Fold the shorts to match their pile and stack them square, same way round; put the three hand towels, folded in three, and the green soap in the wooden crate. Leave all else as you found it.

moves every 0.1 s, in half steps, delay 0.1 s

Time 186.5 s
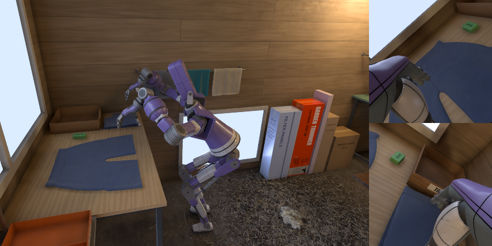C523 R408649712500600500400500491096t515488623i521606624m504606625r487607622e463644767 L424649590500600500600500508096t515512623i521394624m504394625r487393622e494642548

hold
B500501499
B499503497
B497507494
B496511491
B495515488
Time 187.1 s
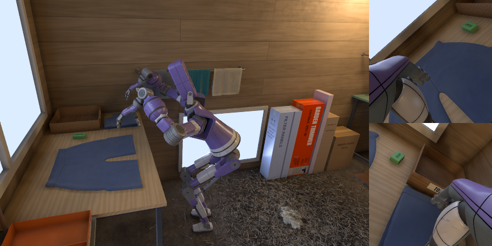C523 R409649712500600500400500492096t515488623i521606624m504606625r487607622e465644766 L424649590500600500600500508096t515512623i521394624m504394625r487393622e493642547

B494518486
B493520484
B492523481
B492526478
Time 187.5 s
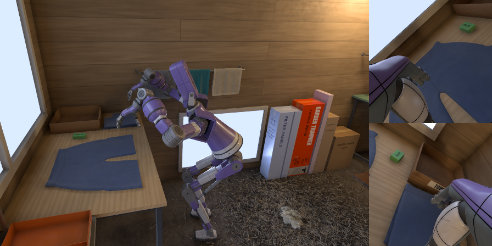C523 R414649710500600500400500497096t515488623i521606624m504606625r487607622e472644762 L424649588500600500600500503096t515512623i521394624m504394625r487393622e492642543

B491529476
B490531475
B489533473
B489535471
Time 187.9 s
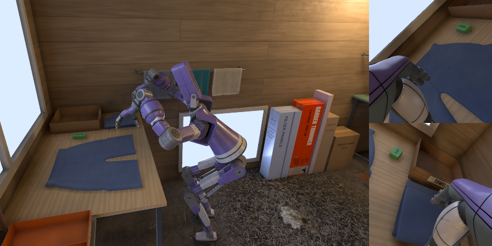C523 R423649707500600500400500504096t515488623i521606624m504606625r487607622e484644755 L424649585500600500600500496096t515512623i521394624m504394625r487393622e487642535

B488537469
B488537469
B488537469
B488538469
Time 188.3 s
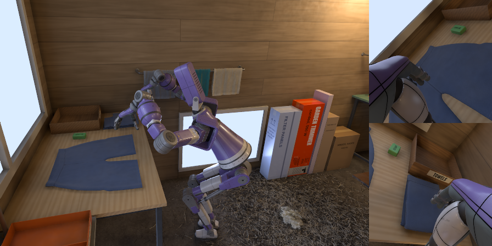C523 R433648703500600500401500513096t515488623i521606624m504606625r487607622e499644745 L423649581500600500599500487096t515512623i521394624m504394625r487393622e482642525

B488539469
B488539468
B488538468
B488537469
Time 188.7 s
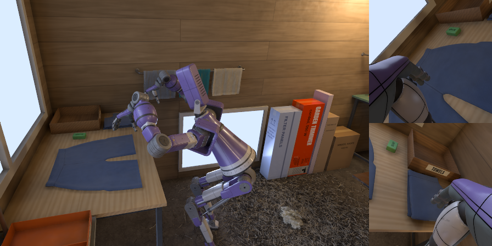C523 R443648697500600500403500523096t515488623i521606624m504606625r487607622e513644733 L421649577500600500597500477096t515512623i521394624m504394625r487393622e475642516

B488535471
B489535472
B489533473
B490531474
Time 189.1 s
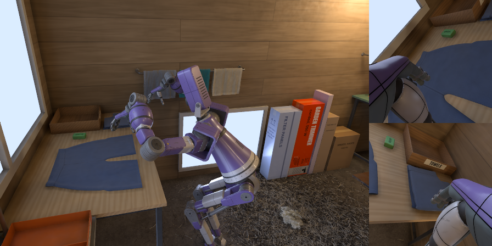C523 R453648691500600500405500531096t515488623i521606624m504606625r487607622e525644720 L420649573500600500595500469096t515512623i521394624m504394625r487393622e467642507

B491528477
B492525479
B492523481
B493520484
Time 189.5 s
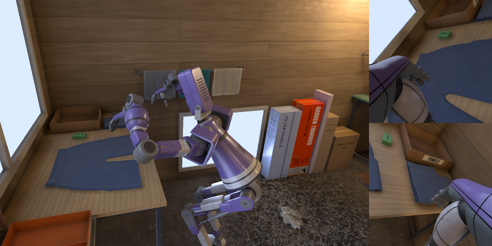C523 R460649686500600500408500538096t515488623i521606624m504606625r487607622e534644709 L418649570500600500592500462096t515512623i521394624m504394625r487393622e461642501

B494517486
B496513489
B497510492
B498506495
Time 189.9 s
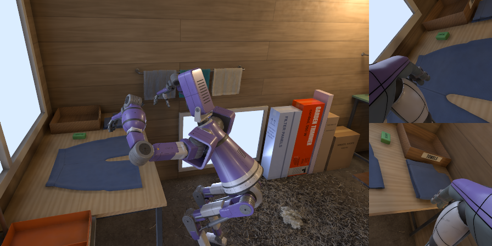C523 R464648682500600500409500542096t515488623i521606624m504606625r487607622e539644703 L417649569500600500591500458096t515512623i521394624m504394625r487393622e457642498

hold
hold
hold
hold
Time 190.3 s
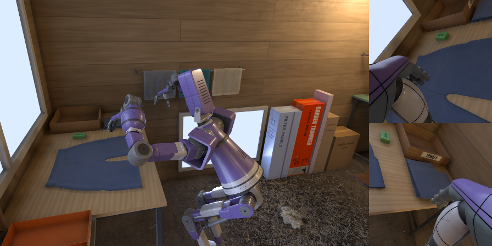C523 R465649682500600500410500543096t515488623i521606624m504606625r487607622e540644701 L417649569500600500590500457096t515512623i521394624m504394625r487393622e456642497

hold
B501501500
B506507501
B513516503
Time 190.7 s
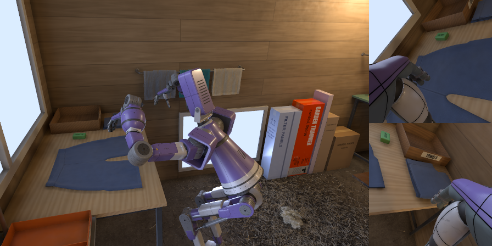C523 R465648681500600500410500543096t515488623i521606624m504606625r487607622e540644701 L417649568500600500590500457096t515512623i521394624m504394625r487393622e456642497

B518523504
B522527504
B522527504
B520524504
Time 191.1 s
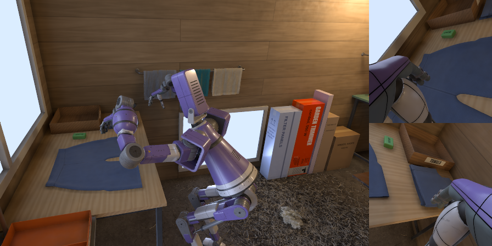C523 R453649675500600500409500542096t515488623i521606624m504606625r487607622e528644696 L406649562500600500591500458096t515512623i521394624m504394625r487393622e446642491

B515518503
B507508502
hold
B499499500
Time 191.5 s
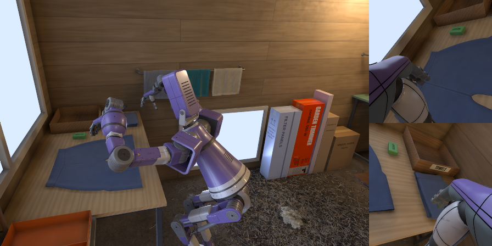C523 R442649670500600500409500541096t515488623i521606624m504606625r487607622e517644691 L396649556500600500591500459096t515512623i521394624m504394625r487393622e437642486

B500501500
B502503500
B503504500
B503504501
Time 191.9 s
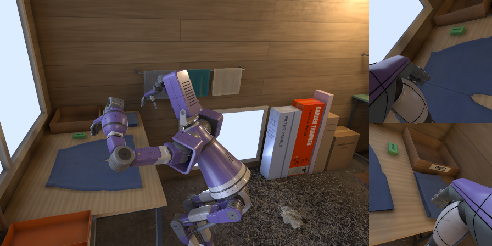C523 R442648670500600500409500541096t515488623i521606624m504606625r487607622e517644691 L397649556500600500591500459096t515512623i521394624m504394625r487393622e437642485

B504504501
B504505501
B504505501
B505506501
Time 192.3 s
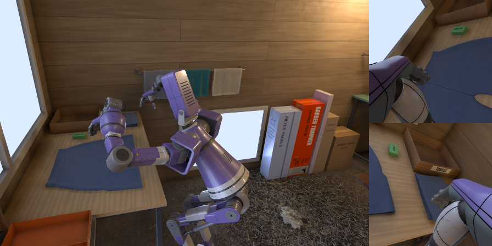C523 R440649669500600500409500541096t515488623i521606624m504606625r487607622e515644690 L395649554500600500591500459096t515512623i521394624m504394625r487393622e435642484

B506506501
B506507501
B506507501
B506508501
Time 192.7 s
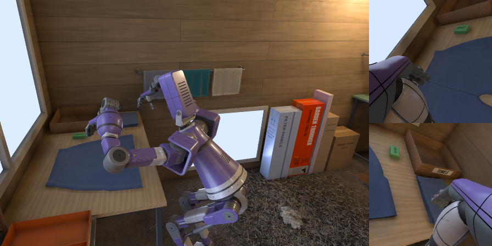C523 R436649666500600500409500541096t515488623i521606624m504606625r487607622e510644688 L391649552500600500591500459096t515512623i521394624m504394625r487393622e431642482

B506508501
B506508501
B507508502
B507508502
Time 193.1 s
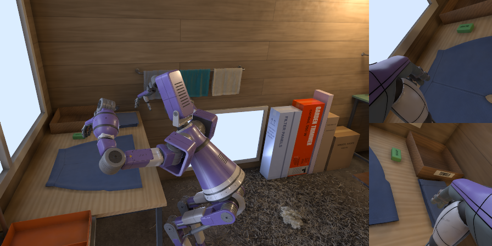C523 R432649664500600500409500540096t515488623i521606624m504606625r487607622e507644686 L388649550500600500591500459096t515512623i521394624m504394625r487393622e429642480

B507508501
B507508501
B506508501
B506508501
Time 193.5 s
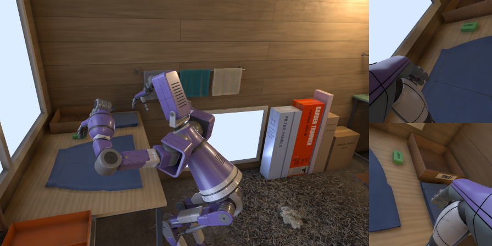C523 R427649662500600500408500540096t515488623i521606624m504606625r487607622e502644684 L383649547500600500592500460096t515512623i521394624m504394625r487393622e425642477

B506508502
B506507502
B506507501
B506507501
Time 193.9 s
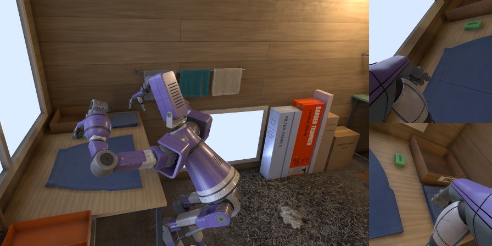C523 R422649659500600500408500540096t515488623i521606624m504606625r487607622e496644681 L379649544500600500592500460096t515512623i521394624m504394625r487393622e420642474

B505506501
B504505501
B504505501
B504505501
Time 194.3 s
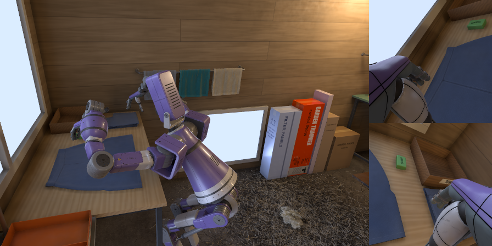C523 R419649657500600500408500539096t515488623i521606624m504606625r487607622e494644680 L376649542500600500592500461096t515512623i521394624m504394625r487393622e418642473

B503504500
B503503500
B502502500
B501502501
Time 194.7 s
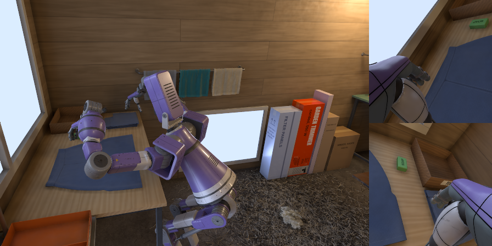C523 R417649656500600500408500539096t515488623i521606624m504606625r487607622e492644679 L374649541500600500592500461096t515512623i521394624m504394625r487393622e416642472

hold
hold
hold
hold
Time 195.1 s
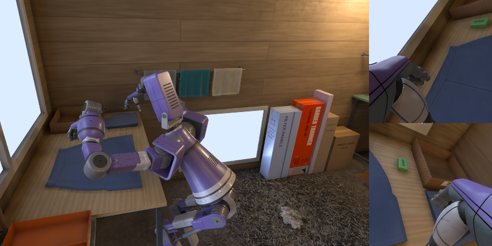C523 R417648655500600500408500539096t515488623i521606624m504606625r487607622e491644679 L374649540500600500592500461096t515512623i521394624m504394625r487393622e416642471

hold
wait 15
L498500499m500501500r500501500
L484502492499506502500t500494501i500506501m500506500r500506500
L469506484499514502500t500489501i500511501m500512500r500512500
